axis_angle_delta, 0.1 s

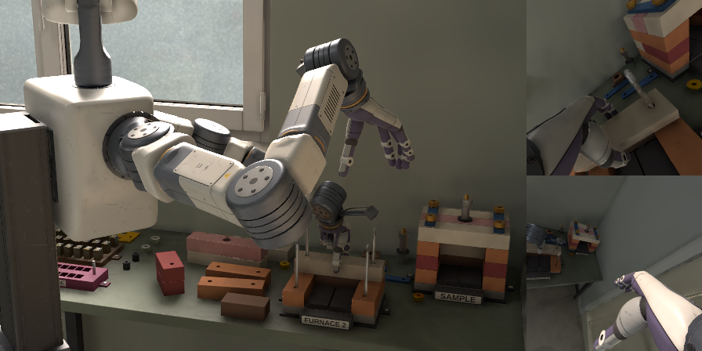R 420 -381 491, 0 0 -100, 100 0 0, 96, tips 15 -12 123, 21 106 124, 4 106 125, -13 107 122, -28 104 102. L 671 19 98, 0 0 -100, -73 -68 0, 68, tips 15 -5 124, 23 -88 126, 6 -88 125, -10 -40 62, -22 -40 56. Base. Camera -459 -1431 896, 50 81 -30, 85 -53 0

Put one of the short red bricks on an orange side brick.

right position: 0.0 0.0 0.0; thumb: 0.0 0.0 0.0
left position: 0.0 0.0 0.3; gripper: 6.6; thumb: 0.0 -0.1 0.0; index: 0.0 0.1 0.0; middle: 0.0 0.1 0.0; ring: 0.0 0.0 0.2; little: 0.0 0.0 0.2
base: 0.0 0.0 0.0
